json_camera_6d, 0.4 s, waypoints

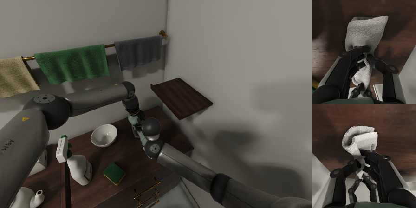R -36 213 705, -7 52 85, -83 44 -34, 3, tips 0 -15 144, 23 -1 145, 0 6 147, -23 -3 145. L -95 143 793, 13 67 73, 87 -43 25, 3, tips 0 16 143, 23 3 145, 0 -6 146, -23 1 145. Base. Head -8 42. Camera 707, 0 -74 -67
{"right": {"position": [-0.036, 0.213, 0.705], "rotation": [0.554, 0.732, -0.396, -0.830, 0.443, -0.339], "gripper": 0.003, "thumb": [0.000, -0.015, 0.144], "index": [0.023, -0.001, 0.145], "middle": [0.000, 0.006, 0.147], "ring": [-0.023, -0.003, 0.145]}, "left": {"position": [-0.095, 0.143, 0.793], "rotation": [-0.482, -0.598, 0.640, 0.867, -0.434, 0.246], "gripper": 0.003, "thumb": [0.000, 0.016, 0.143], "index": [0.023, 0.003, 0.145], "middle": [0.000, -0.006, 0.146], "ring": [-0.023, 0.001, 0.145]}, "base": [0.000, 0.000, 0.000], "head": [-0.140, 0.732]}

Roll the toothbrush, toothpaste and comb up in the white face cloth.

{"right": {"position": [-0.047, 0.224, 0.708], "rotation": [0.568, 0.723, -0.394, -0.823, 0.484, -0.298], "gripper": 0.000, "thumb": [0.000, -0.008, 0.141], "index": [0.023, -0.001, 0.144], "middle": [0.000, 0.000, 0.144], "ring": [-0.023, -0.003, 0.144]}, "left": {"position": [-0.101, 0.152, 0.796], "rotation": [-0.482, -0.596, 0.642, 0.859, -0.467, 0.211], "gripper": 0.000, "thumb": [0.000, 0.010, 0.141], "index": [0.023, 0.004, 0.145], "middle": [0.000, 0.000, 0.144], "ring": [-0.023, 0.002, 0.145]}, "base": [0.000, 0.000, 0.000], "head": [-0.139, 0.732]}
